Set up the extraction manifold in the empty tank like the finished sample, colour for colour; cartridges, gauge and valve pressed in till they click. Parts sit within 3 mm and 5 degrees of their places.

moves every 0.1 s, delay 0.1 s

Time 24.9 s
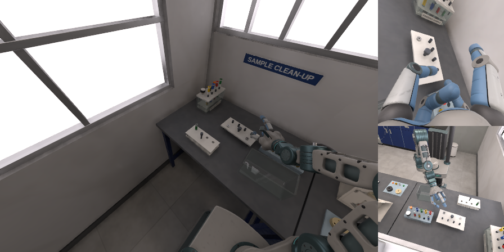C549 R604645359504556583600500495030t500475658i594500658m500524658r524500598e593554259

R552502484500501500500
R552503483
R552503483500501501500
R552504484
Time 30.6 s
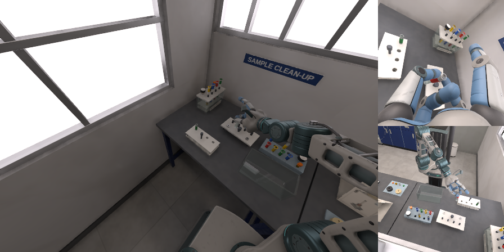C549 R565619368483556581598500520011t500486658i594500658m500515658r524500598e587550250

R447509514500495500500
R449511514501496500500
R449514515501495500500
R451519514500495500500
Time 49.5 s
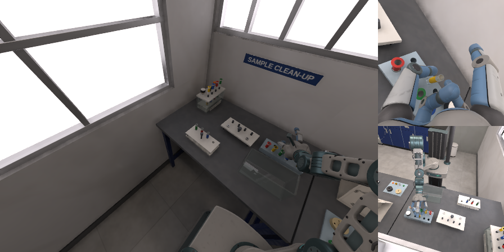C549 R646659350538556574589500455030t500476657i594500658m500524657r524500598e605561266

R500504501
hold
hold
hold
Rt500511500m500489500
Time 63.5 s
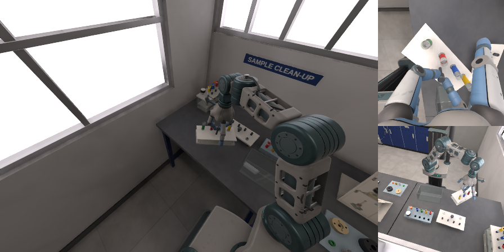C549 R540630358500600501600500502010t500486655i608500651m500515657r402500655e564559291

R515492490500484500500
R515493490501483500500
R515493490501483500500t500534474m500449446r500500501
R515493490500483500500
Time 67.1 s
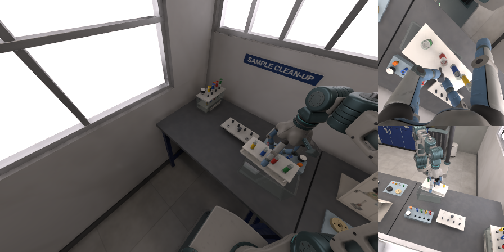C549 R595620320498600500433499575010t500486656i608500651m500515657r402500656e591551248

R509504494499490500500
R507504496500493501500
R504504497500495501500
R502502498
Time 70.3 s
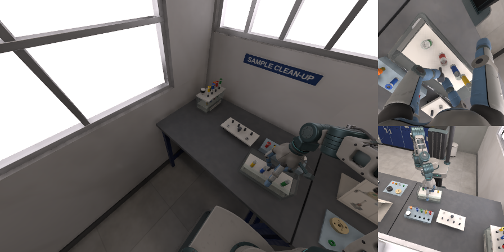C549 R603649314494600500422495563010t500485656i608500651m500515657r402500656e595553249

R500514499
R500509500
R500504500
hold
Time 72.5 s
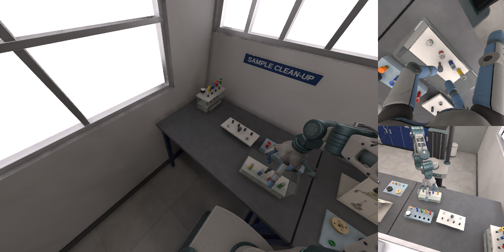C549 R603645314494600501422495563032t500475657i624500638m500526657r376500639e595552247

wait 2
Rt500496502i499500501m500503502r501500501
Rt500480506i492500507m500519506r508500507
Rt500456506i481500514m500543506r519500514
Rt500444500i474500516m500558500r526500516
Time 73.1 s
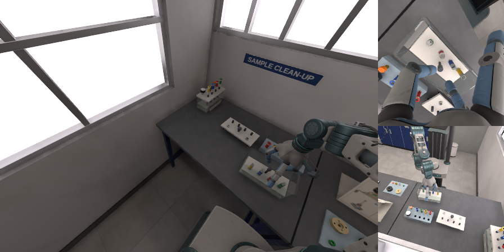C549 R603644314494600500422495563036t500473658i623500639m500527658r377500639e595552247

Rt500451494i476500513m500551495r523500513
Rr515500507
hold
hold
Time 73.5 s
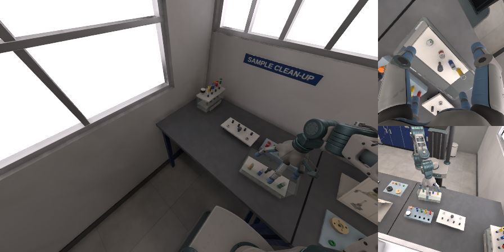C549 R603644314494600500422495563159t500410658i596500656m500588659r404500656e595552247

hold
R498497509501501500500t500513500i487500500m500489499r513500500
R495494519503501499500
R492493532506502498500t500512500i488500500m500489499r512500500
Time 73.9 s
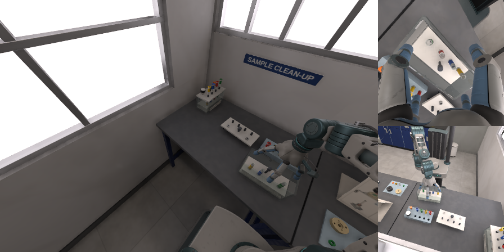C549 R603644314494600501422495563161t500407657i593500657m500593658r406500657e595552248

R489494542510503498500t500511500i488500500m500489500r511500500
R488497548512503498500t500512500i488500500m500488500r512500500
R488499551512503498500t500512500i488500500m500488500r512500500
R487500552511503498500t500511500i488500500m500488500r511500500
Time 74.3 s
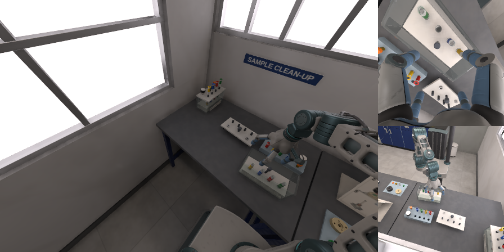C549 R599642332497599513425489565131t500426658i575500658m500576658r424500658e593553255

R487502553509504499500t500512500i488500500m500488500r512500500
R487503553504504500500t500512500i488500500m500488500r512500500
R488505554498503500500t500512500i488500500m500488500r512500500
R488508555493503500500t500512500i488500500m500488500r512500500
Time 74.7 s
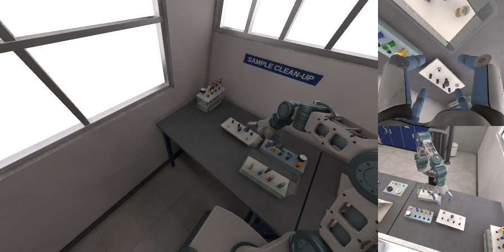C549 R594642351500597524428483567106t500439658i563500657m500564658r436500658e591557270

R488511554489503500500t500512500i488500500m500488500r512500500
R489514549489503500500t500512500i488500500m500488500r512500500
R490517543490503500500t500513500i488500500m500488500r512500500
R493519533492502500500t500513500i488500500m500488500r512500500
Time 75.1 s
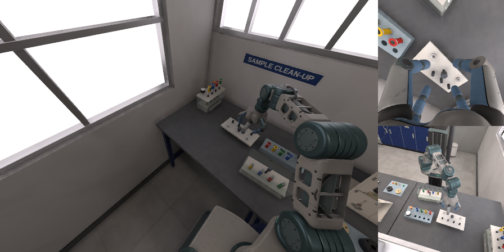C549 R589646376500600509431493572074t500456658i548500658m500548658r452500658e585570298

R495519523495502500500t500512500i488500500m500488500r513500500
R497516512498501499500t500506500i488500500m500488500r513500500
R499511504499500499500t500505498i493500498m500493498r507500498
R500506501t500518492i474500489m500474489r526500489
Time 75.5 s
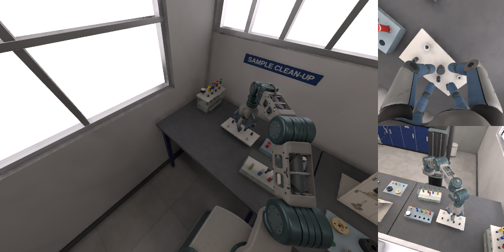C549 R586654386500600500433500574046t500470658i534500658m500534658r466500658e581582314

Rt500506498i492500497m500492497r509500497
Rt500514494i478500490m500477490r523500489
Rt500490504i510500505m500510505r490500505
R500500500
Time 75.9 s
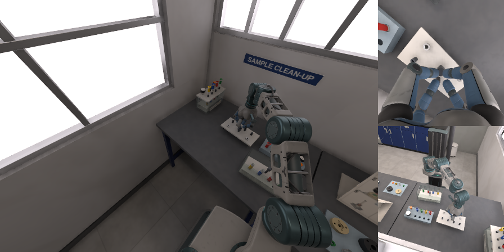C549 R586656387500600500433500574018t500481653i517500652m500518652r483500652e581583315

R500506500501500500500
R500511499t500496502i507500503m500507503e503504498
R501514499
R501515500
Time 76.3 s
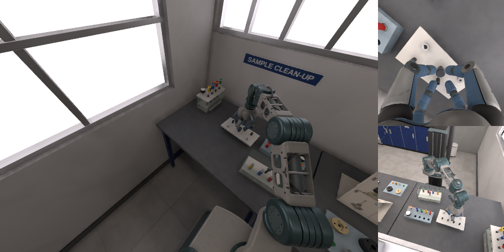C549 R586658387500600500433500574036t500472657i527500656m500527657r473500657e581583315

R500512500
R500508499
hold
R500501500
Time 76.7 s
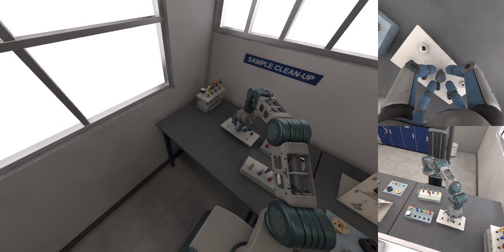C549 R586663386500600500433500574038t500472657i528500657m500528657r472500657e582585315

hold
hold
Rt500505500i496500500m500495500r504500500
hold
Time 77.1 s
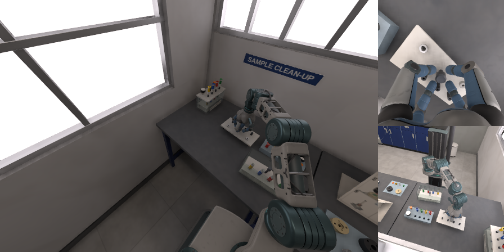C549 R586664386500600500433500574038t500472657i528500657m500528657r472500657e582585315

Rt500505500i496500500m500495500
Rt500505500i496500500m500495500r504500500
Rt500505500i496500500m500495500r504500500
Rt500505500i496500500m500495500r504500500
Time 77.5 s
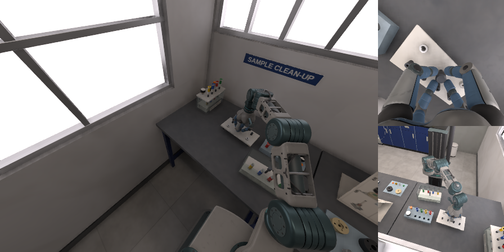C549 R586664386500600500433500574025t500478658i523500657m500522657r477500657e582585315

Rt500500499i496500500m500499500r504500500
Ri498500500m500500499r499500500
Rt500517491i478500488m500476487r522500488
Rt500531481i459500469m500457468r541500469
R500498500t500539471i449500451m500447450r552500451
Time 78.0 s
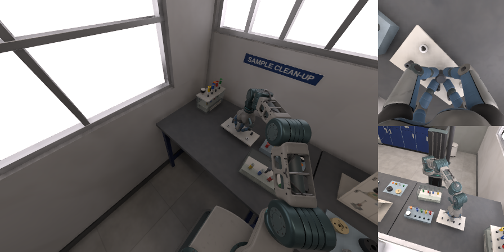C549 R586664386500600500433500574020t500481657i519500657m500520657r480500657e582585315

R500489500
R500478500t500537472i451500453
R500463500
R501453499500501500500
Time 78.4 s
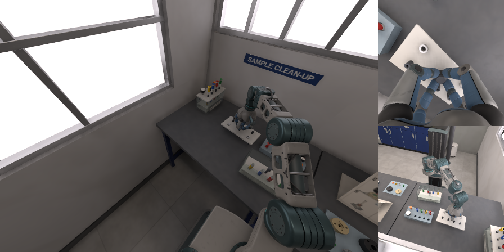C549 R586658386500600500433500574018t500482656i518500656m500519657r480500656e581584315

R502451496500505500500
R502457491500510500500
R503465487500514500500
R504473484500516500500
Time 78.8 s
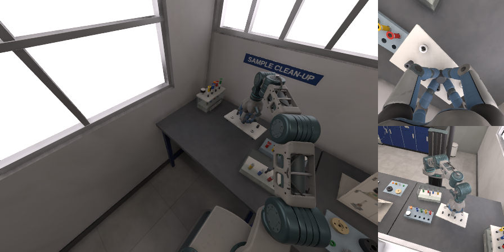C549 R587641384500600500438500579018t500482656i518500656m500519657r480500656e581578312

R505479483500517500500
R504482484500517500500
R505485484500517500500
R504487484500517500500
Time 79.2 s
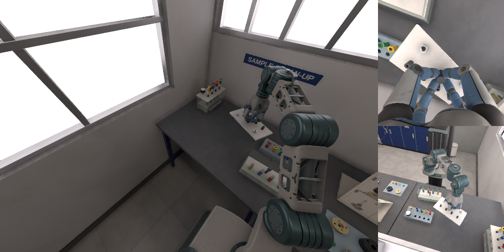C549 R589631377500600501462499593018t500482656i518500656m500519657r480500656e582571306

R504487483500517500500
R504488483500517500500
R505490484499517500500t500536473
R505491484499517500500e504493486
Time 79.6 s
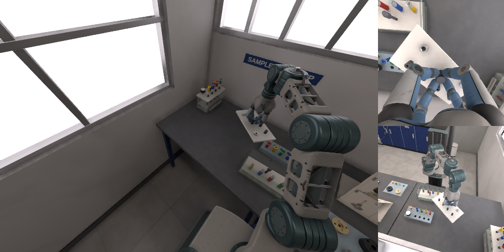C549 R590627371500600501484499599018t500482656i518500656m500519657r480500656e583565298

R505491484500517500500e505493485
R504491483500517500500
R504492484500517500500
R504492485500517500500
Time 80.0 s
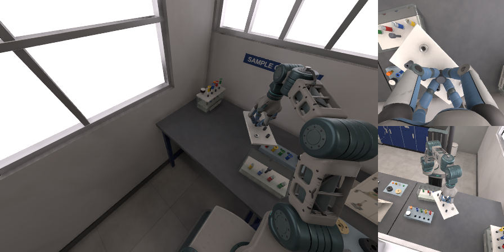C549 R592624364500600500510500600018t500482656i518500656m500519657r480500656e584562292

R505492483500517500500
R504493483499517500500
R504494484499517500500
R504495484500517500500
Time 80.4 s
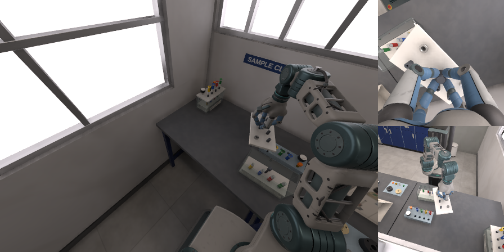C549 R594621357500600500535500594018t500482656i518500656m500519657r480500656e585558286

R505494483500517500500t500536474m499448450r551500451
R504494483500516500500
R504495485499516500500
R504495484499517500500
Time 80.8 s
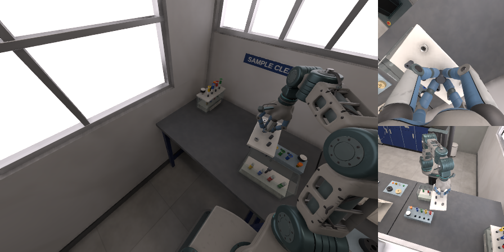C549 R596620350500600500559500581018t500482656i518500656m500519657r480500656e586555279

R505496483500518500500
R504496483500517500500
R504496484499517500500
R504496485499517500500
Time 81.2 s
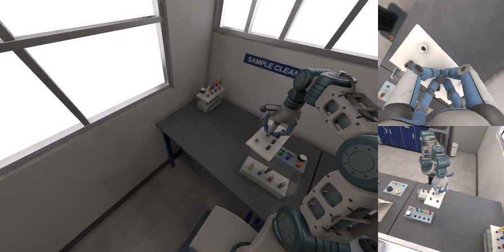C549 R598619343500600500578500563018t500482656i518500656m500519657r480500656e586553272

R504497484499517500500t500536475m499448450
R505497483500517500500m499448450
R505498483500517499500m499448450
R504498484499517499500m499448450
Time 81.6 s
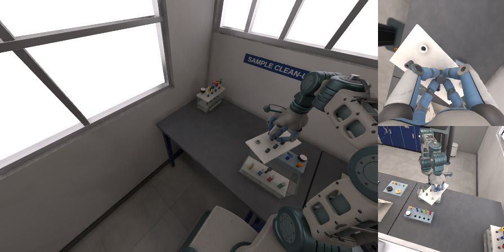C549 R600618337500600500590500544018t500482656i518500656m500519657r480500656e586551266

R504498484499517500500m499448450e503498486
R504498484500517500500i451500452m499448449r551500450
R505498483500517500500m499448449
R503499484499516500500t499535475m499448449
